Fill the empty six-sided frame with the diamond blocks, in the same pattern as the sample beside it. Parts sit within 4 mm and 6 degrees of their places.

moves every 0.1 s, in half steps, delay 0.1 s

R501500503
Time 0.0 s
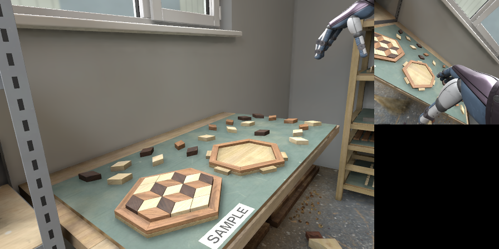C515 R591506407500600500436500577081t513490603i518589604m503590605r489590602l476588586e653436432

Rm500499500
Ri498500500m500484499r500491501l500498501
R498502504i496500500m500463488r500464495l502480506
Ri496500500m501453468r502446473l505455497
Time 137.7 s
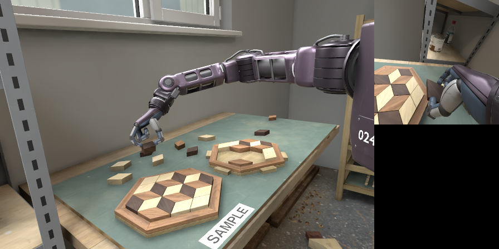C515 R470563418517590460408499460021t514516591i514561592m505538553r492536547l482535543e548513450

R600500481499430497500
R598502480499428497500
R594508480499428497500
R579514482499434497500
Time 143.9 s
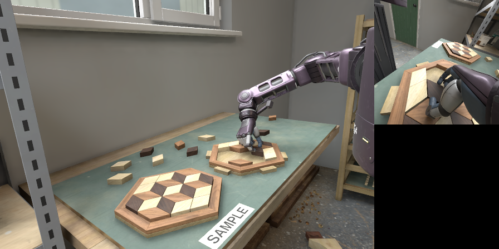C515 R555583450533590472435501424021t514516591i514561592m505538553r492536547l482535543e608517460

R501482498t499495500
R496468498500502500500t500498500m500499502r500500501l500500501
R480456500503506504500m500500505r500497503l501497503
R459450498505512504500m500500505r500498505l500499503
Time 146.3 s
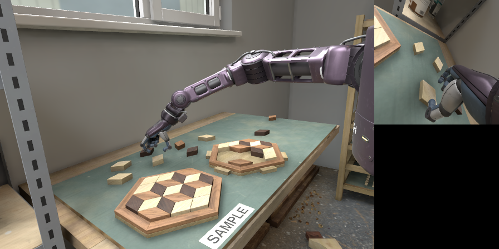C515 R468580451500600500401500487026t513512591i513566592m505536562r492534556l482533550e553513448

hold
R503510499
R504522497
R504532497
R501532498
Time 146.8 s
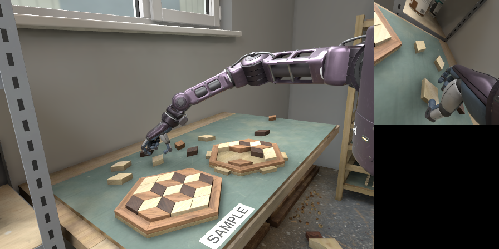C515 R469583451500600500401500487026t513512591i513566592m505536562r492534556l482533550e553514448

R501524498
R502514496500498500500
R502506496
hold
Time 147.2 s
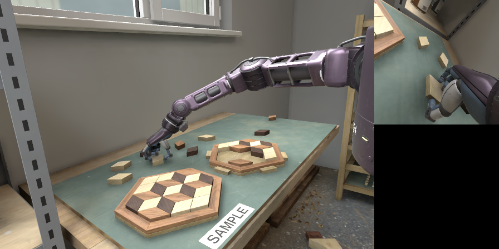C515 R469588451500600500401500486026t513512591i513566592m505536562r492534556l482533550e552518447

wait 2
Rt501505499i501495499
hold
Rt500504500i501495500
Rt499499500i500499500
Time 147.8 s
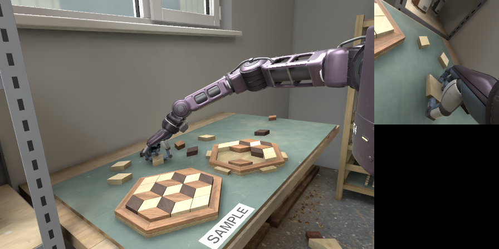C515 R469588451500600500401500486022t514515591i514563591m505536562r492534556l482533550e552518447

Rt499501499i500497499m500500499r500500499l500500499
Rt500505499i500494498m500500497r500500497l500500498
R501490498t501506499i501494498l501500498
R501478498t501506499i501493498m500500497l501500498
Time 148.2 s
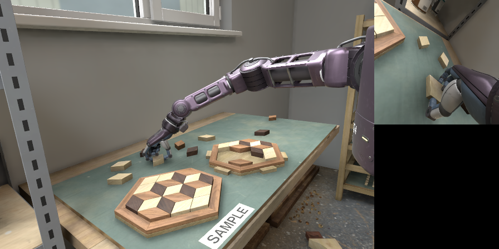C515 R469588451500600500401500486021t513515590i514562591m505536561r492534555l482533549e552518447

R507460499500502500500t501508498i501493498m500500497r500500498l501500498
R518446500500506500500r500500498l500500498
R545442504500510500500m500500497r500500498l500500498
R582452505500514500500e584450542
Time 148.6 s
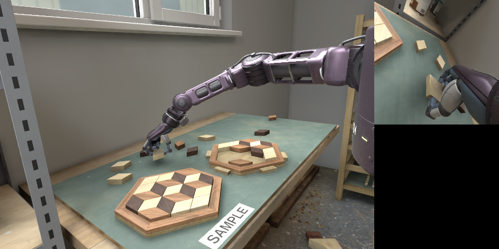C515 R470581451500600500401500488020t514516590i514561591m505536557r492534552l483533547e555513449

R612468507498516499500i501492498m500500497r500500498l500500498e614474550
R623484507498518499500e627498545
R624492510500518500500e628506534
R620498508500516500500m500501499r499501498l500501499e628518523
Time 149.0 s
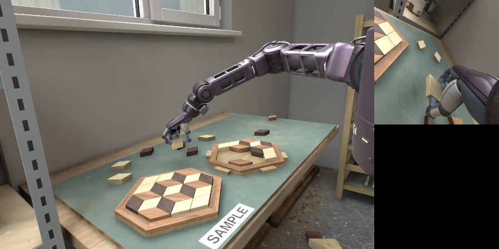C515 R490575453500600500400500499020t514516590i514562592m505536554r492534550l482533545e575507458

R621502506498516499500e629526513
R620504508499518497500
R604508509499516497500
R583516506501514498500
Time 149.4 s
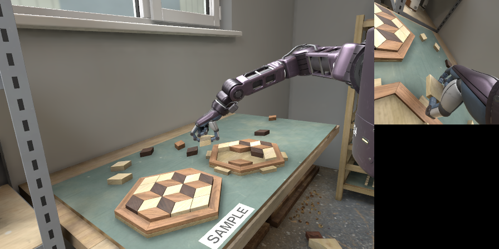C515 R514575455499600499401499511021t514516590i514562592m505537553r491534548l482534544e600511461

R556524504501510498500
R529522500501508498500
R509514500
hold
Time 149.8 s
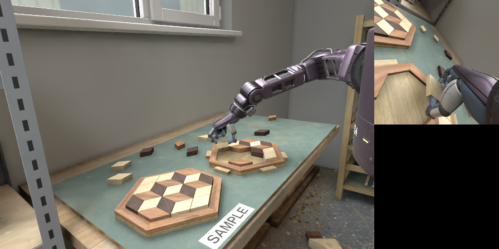C515 R526578456500600500402500519021t514516590i514562592m505537553r491534548l482534544e613515459

hold
hold
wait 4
R498500499
hold
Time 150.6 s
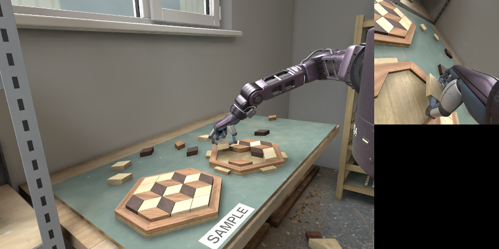C515 R526579456500600500402500520021t514516590i514562592m505537553r491534548l482534544e613515459

hold
R499500497
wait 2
R501504498497500501500
R504510497
R504518497497500501500
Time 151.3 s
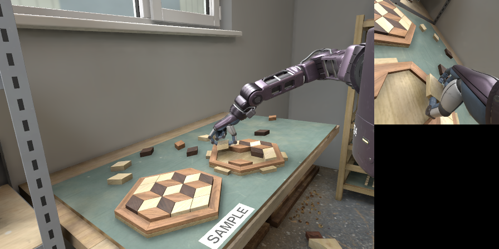C515 R526580456500600499402500520021t514516590i514562592m505537553r491534548l482534544e612515459

R501520498
R500520500
R498516499
R498512499
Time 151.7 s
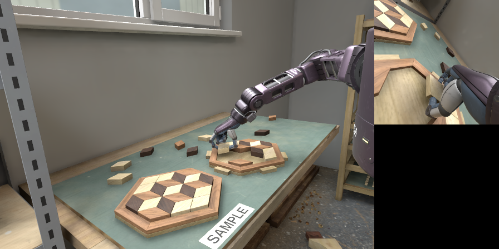C515 R527584456499600498402500519021t514516590i514562592m505537553r491534548l482534544e612515459

R497506501
R497504501
hold
hold
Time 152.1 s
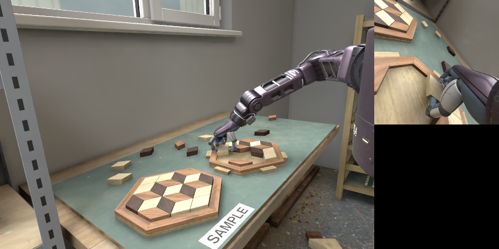C515 R526585457499600498402500520021t514516590i514562592m505537553r491534548l482534544e611515459

hold
Rt500503499i500496499
Rt500500499i500499500
Rt500498500i500502500
R500494500t499496500i499504500
R498482499
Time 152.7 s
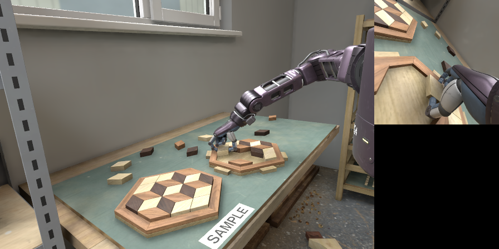C515 R526586457499600498402500520022t514515590i514562591m505537553r491534548l482534544e611515459

R496468498500502500500i500502500
R484456501496510500500i500501500m500499504r500499502l500500501
R463448507493518501500m500499506r500499505l500499504
R429458515488530503500m500499506l500499504
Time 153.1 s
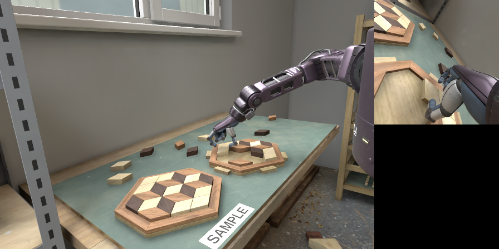C515 R525580457499600497402500522027t513512590i513566592m505537554r491534548l482534544e611515459

R397472522484538506500m500500505e403478509
R381488523483542508500r500500502e383476504
R377494526485542508500r500500502l501500501
R380500525487542509500m500500501l501500501
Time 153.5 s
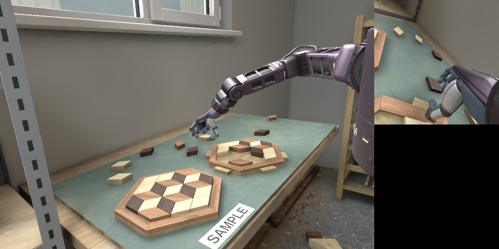C515 R507574461494599487411501545027t513512590i513566591m505536561r491533553l482533548e595511461

R380500525486542511500l500500501
R380500525487544514500r500500501l500500502
R380502525489544515500
R385506523490542515500e388524451
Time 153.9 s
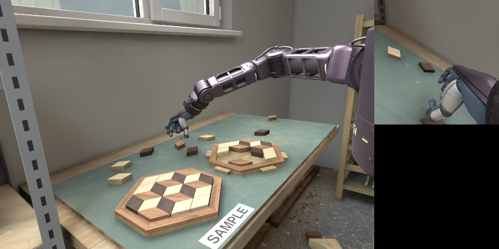C515 R482574466483596480427501569027t513512590i513566591m505536562r491533555l482533549e571511457

R392512522490542515500e391526440
R414520517493538514500e408536441
R438528510496532514500e432544448
R468528507498522510500e459532465
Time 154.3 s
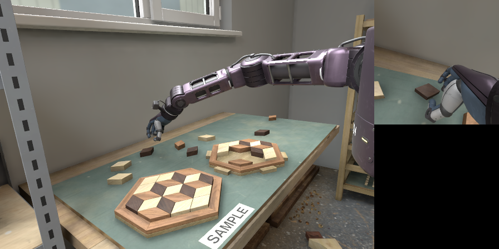C515 R460576471468593480450501586027t513512590i513566591m505536562r491533555l482533550e550517446

R488522503499514506500e478520481
R497510501501508503500
hold
hold
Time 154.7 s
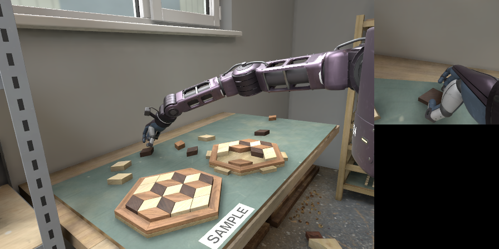C515 R455580472462591482460501592027t513512590i513566591m505536562r491533555l482533550e545521441

hold
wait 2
R504498497
hold
hold
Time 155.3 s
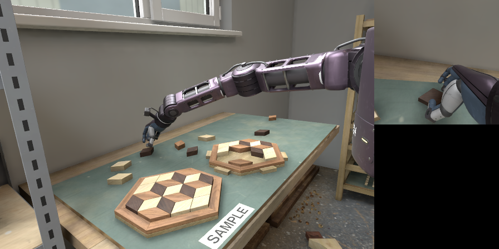C515 R455580472461591483460500592027t513512590i513566591m505536562r491533555l482533550e544521441

hold
R504502497
R504510495
R504520495500498500500
R504528497
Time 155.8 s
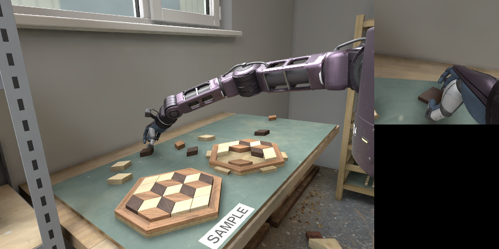C515 R456582472461591483460500592027t513512590i513566591m505536562r491533555l482533550e545522441

R501524498
R501516498
hold
hold
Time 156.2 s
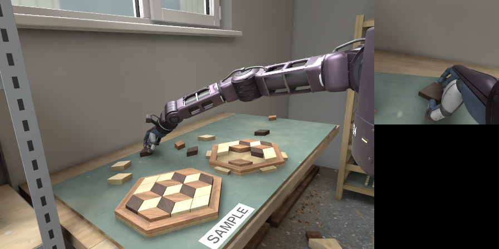C515 R456586472462591482459501591027t513512590i513566591m505536562r491533555l482533550e544525440

hold
Rt501505500i501495500
hold
Ri500495500
Rt500502500i500496500
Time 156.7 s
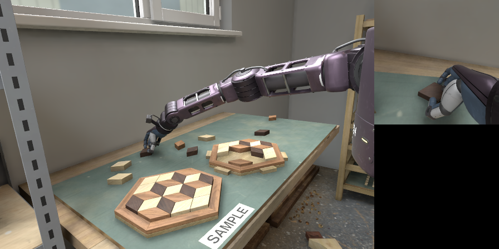C515 R456586472462591482459500591021t514516590i514562592m505536562r491533555l482533550e544525440

Rt499499500i500498500
Rt500501499i501496498m500500498r500501499l500500498
R502492496t500502499m500500497r500500498l501500498
R502478496t501505499i501495499r500500497
R506458496503496499500t500505499i501494499m500500497l501500498
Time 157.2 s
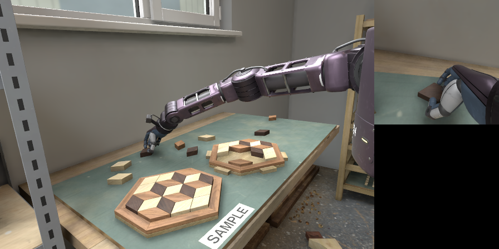C515 R456586472462591482459500591021t514515591i514561591m505536560r492534554l482533549e544525440

R515438492504486497500t499503499i500496499m500500497r500500498
R539432479503476495500r500500498l500500498
R573440462503466493500t500503499m500501498r500501498e589442564
R604462450506460492500t500504499i501494499l500501498e611452564
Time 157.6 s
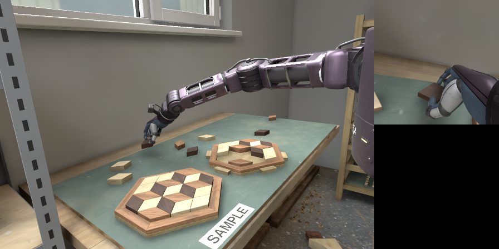C515 R459576470465592481452500588020t513516591i514561592m505536557r492533552l482533547e551517446

R615482444506458492500i501494498m500501498r500501498e614468554
R620494439506456492500t500505498i501493498l500501498e613480542
R618498439506456492500t500506498i501492497m500500498r500501498
R620500438509456491500t500507498m500500498
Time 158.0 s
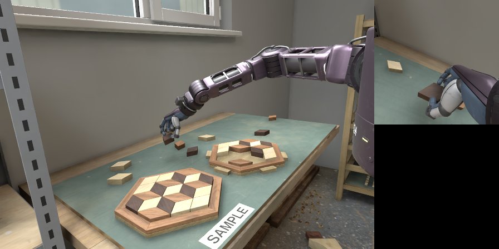C515 R481571460475594477430499571021t514516591i514561592m505538555r492534549l482534545e573510457

R620500439509456491500r500501498l500501499
R617502440508456493500
R612504440509456495500r500501499
R600510448509458495500
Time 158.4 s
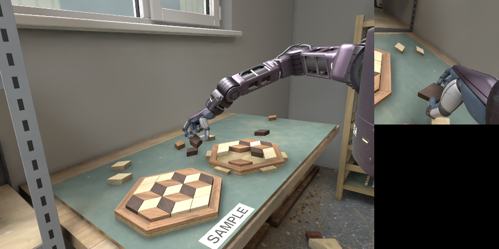C515 R505571448487597478412499547021t514516591i514561592m505538553r492535547l482535543e595511461

R578518457507464494500
R551524471506472496500
R527524484504482497500
R510516494501490498500t500504498i501494498
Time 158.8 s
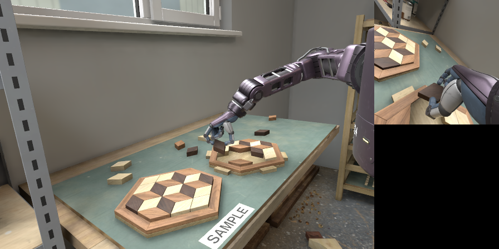C515 R521574440494598481403499524021t514516591i514561592m505538553r492536547l482535543e609514460

R502508496t500503499i501496499m500500501
Rm500500502r500499501l500499501
Rr500499502
Rm500500502l501499502
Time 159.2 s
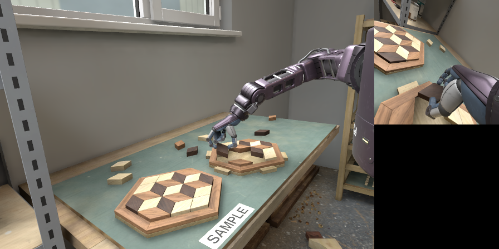C515 R523576439496598481402499519021t514516591i514561592m505537554r492536547l482535543e610514459

hold
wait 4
R498500499
hold
hold
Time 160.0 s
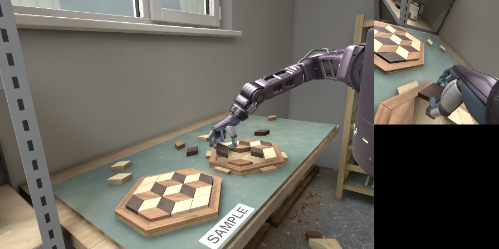C515 R523576439496598481402499519021t514516591i514561592m505537556r492535549l482534545e610514460

R499500497
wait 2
R501504498502502501500
R502508496502504501500
R502510496
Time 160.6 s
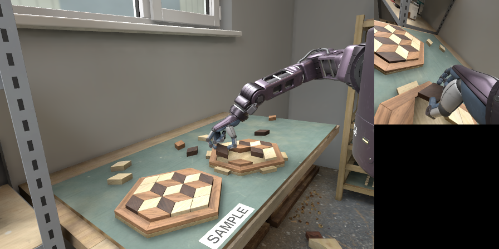C515 R523577439495598482402499520021t514516591i514561592m505537556r492535549l482534545e609514460

R501510498
R501508498
R501506498497500501500
R501506498490500502500
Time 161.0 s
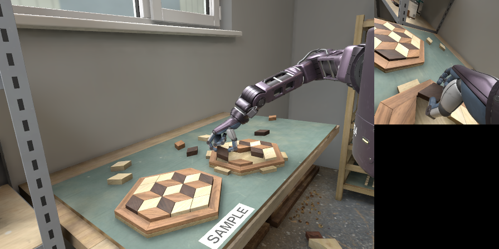C515 R523579439495598482402499521021t514516591i514561592m505537556r492535549l482534545e609515460

R501508503483500503500
R500510504475500506500
R500512504471500506500
R500516504473500505500
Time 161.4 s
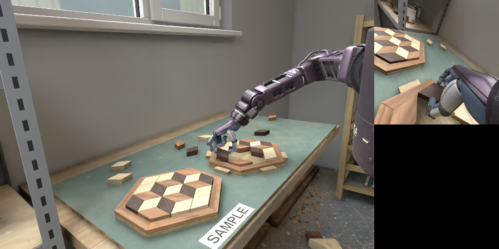C515 R523580439492595469402499521021t514516591i514561592m505537556r492535549l482534545e610515459

R498520504478500505500
R497516501485500504500
R498510499
R498504499
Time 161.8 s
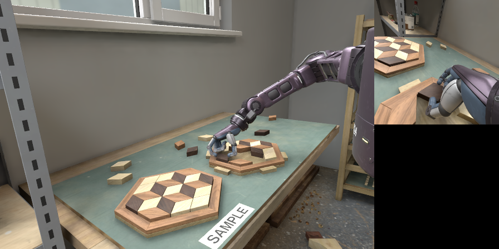C515 R523584440490589456402499521021t514516591i514561592m505537556r492535549l482534545e610516459

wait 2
Rt500502499i500497499
Rt500501500i500499500
Rt500499500i500501500
R499494497t500496500i500503500
R499482497t498495500i500505500
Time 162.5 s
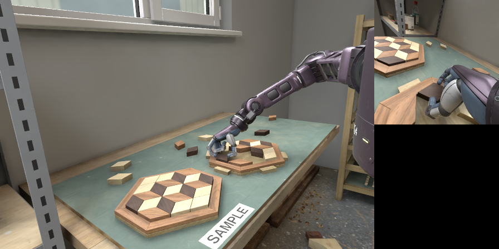C515 R523584440490589456402499521021t514516591i514561592m505537556r492535549l482534545e609516460

R497468496502502501500t499497500i499505500m500500501r500500501l500500501
R484458492504504500500m500499504r500498502l500499503
R465452486508506497500i499501499m500500504r500498503l500499503
R431460478513510495500m500500504r500498503l500499503
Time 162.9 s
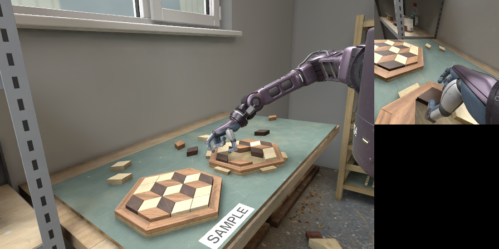C515 R522579440489590457403499522028t513512591i513566592m505537557r492535550l482534546e611515459

R402474469515514496500m500500503r500500502
R384486465516514494500t500501500r500500502
R384494465516516494500l500500501e363482490
R381498466518516495500m500500501e364484480
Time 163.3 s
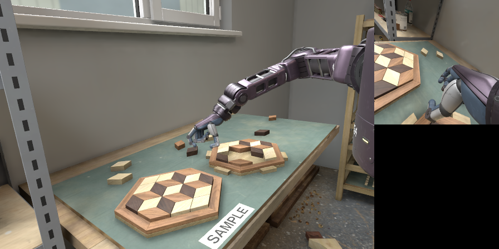C515 R504573435489594467405500530027t513512591i513566591m505537562r492533553l482533549e593512461

R384498465518516495500r500501501e363490466
R386500466516516494500e369494453
R384500465517516492500
R385502467517516492500r500500501
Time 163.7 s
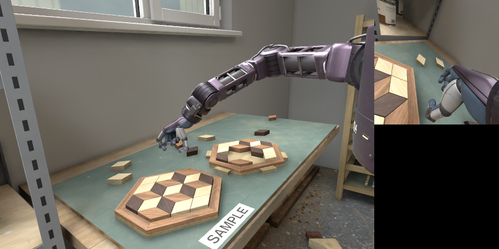C515 R480573429491597479408500540027t513513591i513566591m505537562r492534555l482533550e565509454

R383498467517516492500
R389506467517516492500
R397512469515514492500
R419526475515512492500e417524399
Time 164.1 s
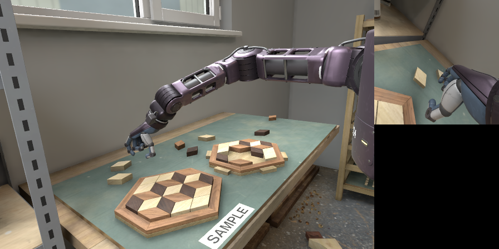C515 R457573423495599491413500550026t513513591i513566591m505537562r492534556l482533550e541510438

R444534482512512493500
R471530491509508495500
R490522498505506498500
R498510499
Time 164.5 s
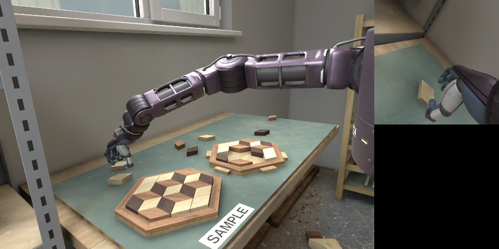C515 R444579419500600499417501556026t513513591i513566591m505537562r492534556l482533550e528516421

R501504498
hold
hold
hold
hold
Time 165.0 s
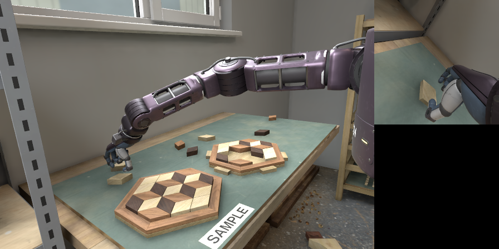C515 R444580420500600500418500557026t513513591i513566591m505537562r492534556l482533550e527517420

hold
R503498499
hold
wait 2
R502504496
